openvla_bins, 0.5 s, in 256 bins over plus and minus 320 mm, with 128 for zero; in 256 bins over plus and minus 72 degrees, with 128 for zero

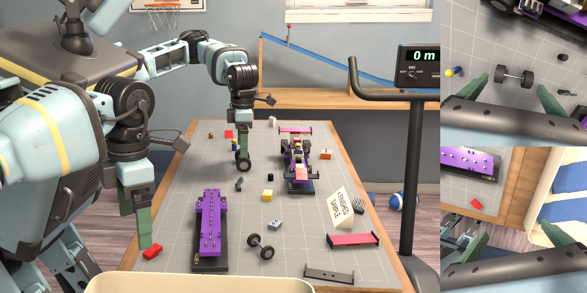R -140 127 752, 2 94 34, 42 30 -86, 110. L 66 1 1341, 1 94 34, 2 34 -94, 102. Base. Camera 528, -1 -94 -34

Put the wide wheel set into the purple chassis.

128 128 128 128 128 128 255 128 141 133 128 128 128 237 128 128 128
